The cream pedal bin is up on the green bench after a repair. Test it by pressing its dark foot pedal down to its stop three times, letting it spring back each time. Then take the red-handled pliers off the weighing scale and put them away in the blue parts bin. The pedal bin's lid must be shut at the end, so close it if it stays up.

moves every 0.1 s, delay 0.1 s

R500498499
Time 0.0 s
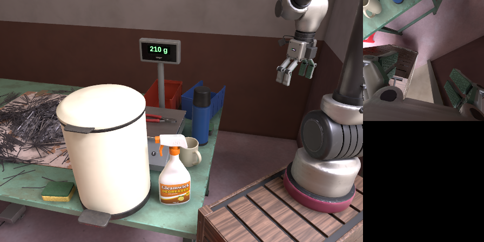C532 R603598478499600500584501554112

R498498497
R494498495500500500460
R488498490501499500460
R480497484501498499460
R471497477501497499460
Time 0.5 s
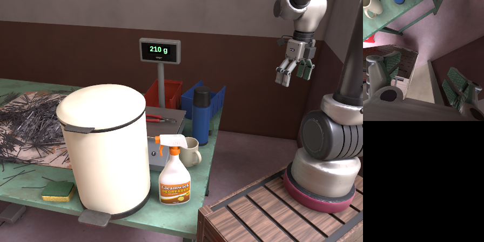C532 R601598476500600500584500554094

R464496472501496499460
R459496468502495499460
R455495465501495499460
R453495463501494500460
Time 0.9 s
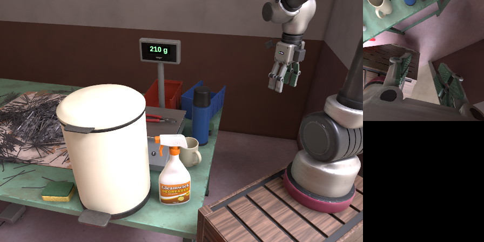C532 R587597466502600502581497559056

R453496463500494500469
R453496463500494500500
R453496464500494500500
R453496463500493500500
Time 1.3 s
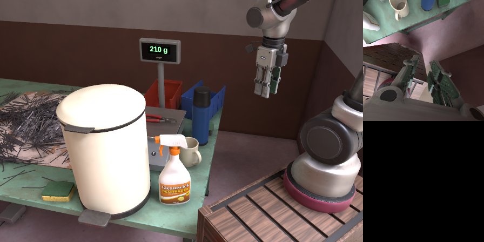C532 R569596452504600504576494565027

R453497463500493500500
R453498462500493499500
R454498462500493499500
R454499462500492500500
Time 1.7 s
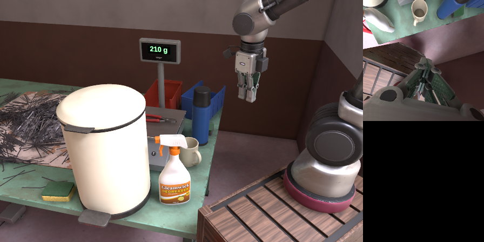C532 R550595437506600506569491571000

R454499462500492500500
R454500461501493499500
R455501461501493499500
R455503461502493499500
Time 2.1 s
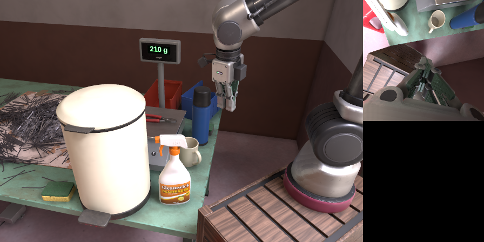C532 R532595423508599509561488578000

R455505461502492499500
R455507461502492499500
R456509462503493499500
R456511464504493499500
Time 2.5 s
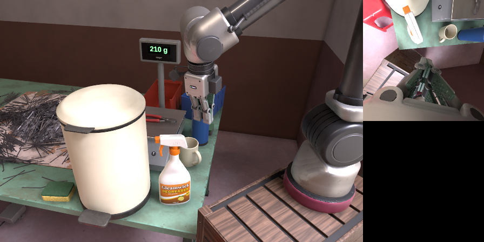C532 R514597407509599514552484584000

R455514465504493499500
R455518466504493498500
R455521468504493498500
R456523471505493499500
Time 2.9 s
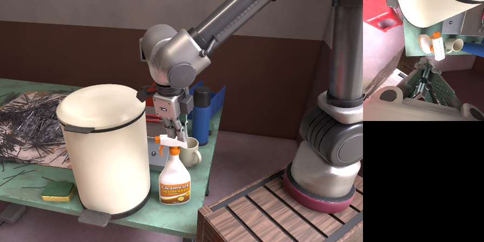C532 R496603393511597521544477587000

R456526474505494499500
R456529477505494499500
R455532481505494499500
R456533484505494499500
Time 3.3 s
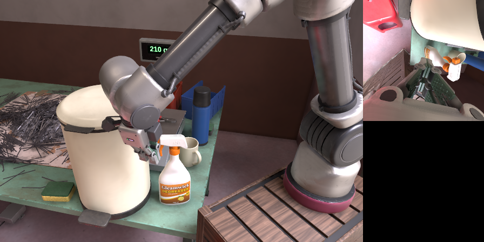C532 R478614383511595529535469588000

R456535487506495499500
R456537491506495499500
R457538494505495499500
R458539499504495499500
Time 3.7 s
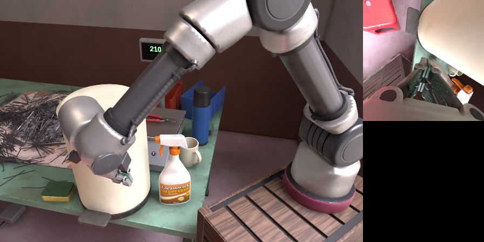C532 R461628377512592537528461588000

R460541502504496499500
R463542506504496500500
R467542510503496500500
R473537513502497500500
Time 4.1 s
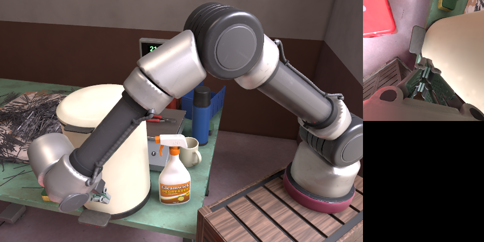C532 R444644377512589543522455587000

R480531514
R488522512
R494515510
R497507505
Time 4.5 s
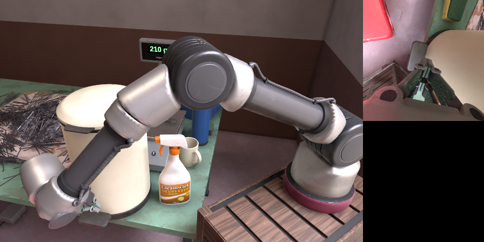C532 R435657382511588545520453586000

hold
hold
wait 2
R501498500501500500500
R502497500
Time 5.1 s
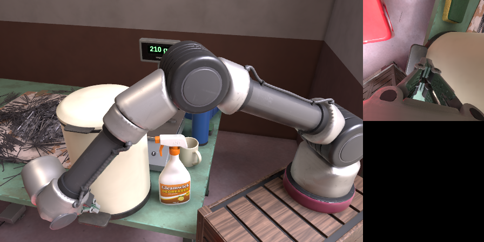C532 R434659383511589545520454586000

hold
R502497500
hold
hold
hold
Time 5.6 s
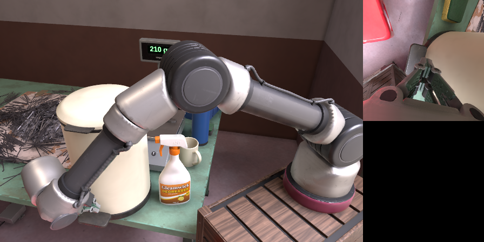C532 R434659383511588546520453586000

R501502500
R500506501
R500513502
R500517503
R500518502
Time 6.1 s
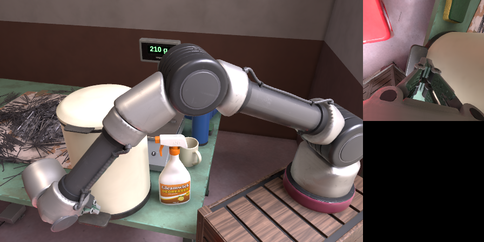C532 R434662384511588546520453586000

R500514502
R501512501
R501511500
R501515500
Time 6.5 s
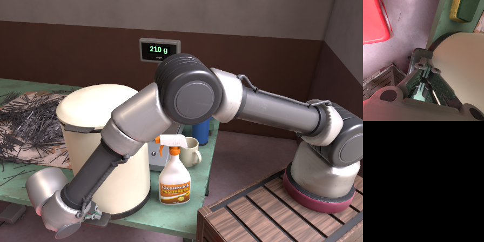C532 R434668384511588546520453586000

R501519500
R501520500
R501521500
R501519500
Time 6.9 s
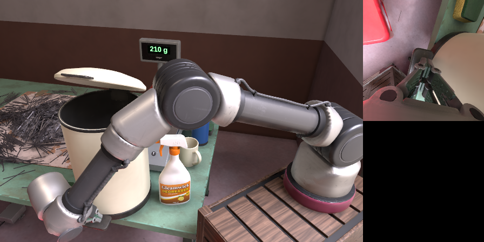C532 R434672384511588547520452586000

R501516500
R501511500
hold
hold
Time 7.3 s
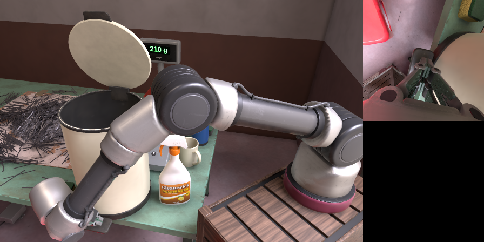C532 R434675384511588547520452585000

hold
R501506499
R501502499
R501494499
R501485500
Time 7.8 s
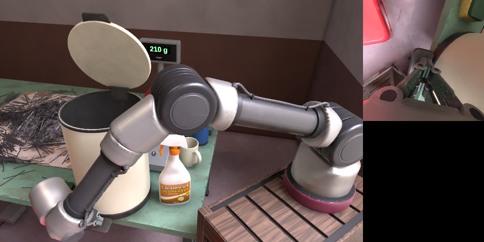C532 R434675384511588547520452585000

R501478500
R501476500
R501480500
R501486500
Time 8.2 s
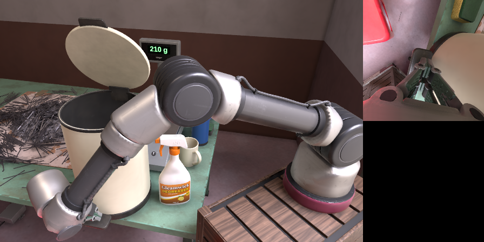C532 R434669384511588546520453586000

R501494500
R501501500
R501508500
R501512500
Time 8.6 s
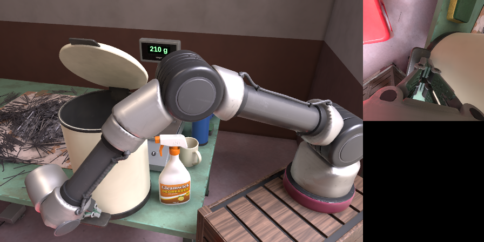C532 R434666384511588546520453586000

R501516499
R501516499
R502517500
R502520500
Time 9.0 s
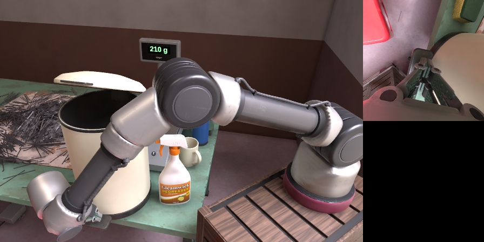C532 R434671384511588546520452586000

R502519500
R502516500
hold
R502509499
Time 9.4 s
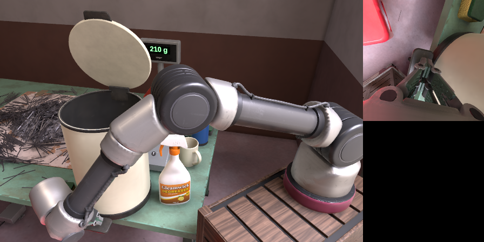C532 R434675385511588547520452585000

R501506499
R501502499
R501494499
R501485499
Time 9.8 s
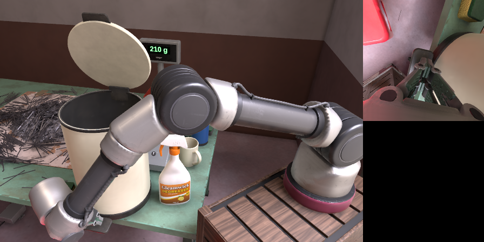C532 R434675385511588547520452585000

R502478500
R502476500
R501480500
R501486500
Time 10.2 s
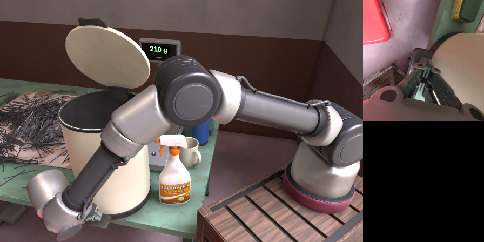C532 R434669384511588546520453586000

R501494500
R501501500
R501508499
R501512499
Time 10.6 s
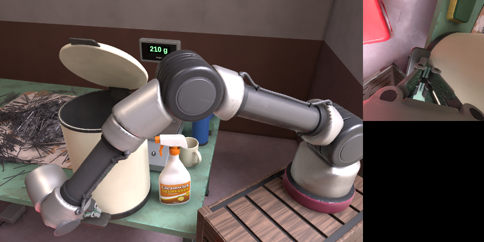C532 R434666384511588546520453586000

R501516500
R501517500
R501517500
R502521500
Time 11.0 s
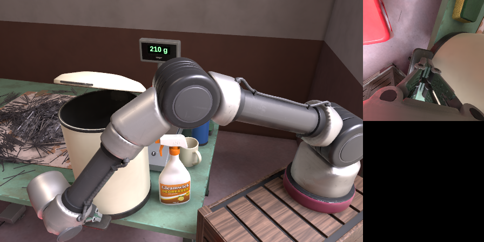C532 R434671384511588546520452586000

R502519500
R502515500
hold
hold
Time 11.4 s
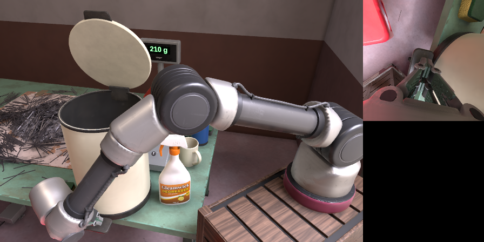C532 R434675384511588547520452585000

R501505500
R501500499
R501491499
R501481500
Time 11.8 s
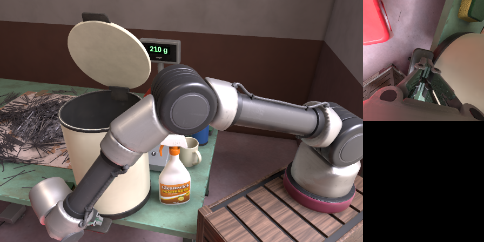C532 R434675384511588547520452586000

R502473500
R502472500
R501477500
R500484500
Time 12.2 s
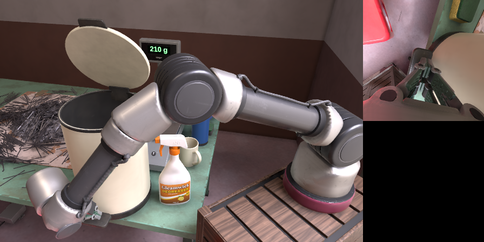C532 R434667384511588546520453586000

R501491500
hold
hold
hold
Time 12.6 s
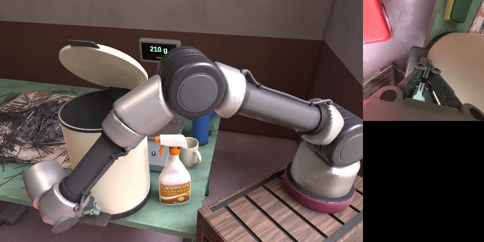C532 R434663384511588546520453586000

hold
hold
hold
hold
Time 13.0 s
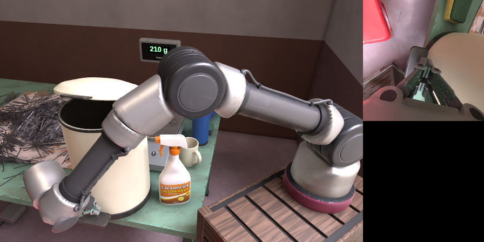C532 R434663384511588546520453586000

hold
R503495498
R505490496
R508482492
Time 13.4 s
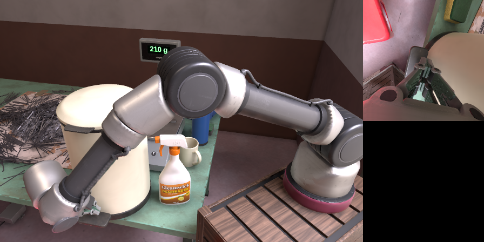C532 R434663384511588546520453586000

R512476490499499500500
R518467488
R525461488498499500500
R530456489497499500500
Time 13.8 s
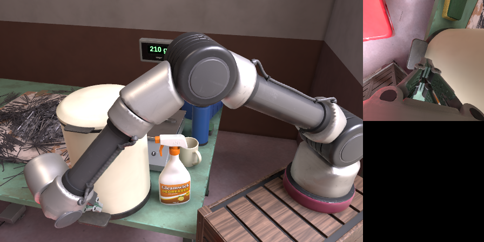C532 R438654381510589545519454587000

R534454491496499500500
R537454495496499500500
R539455499496499500500
R539456504495499499500
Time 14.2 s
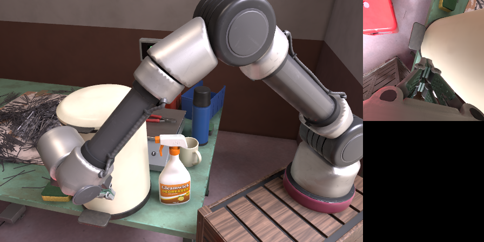C532 R451637377508591541518458589000

R540457507495499499500
R540459512494499500500
R540460517494499500500
R538462524494499500500
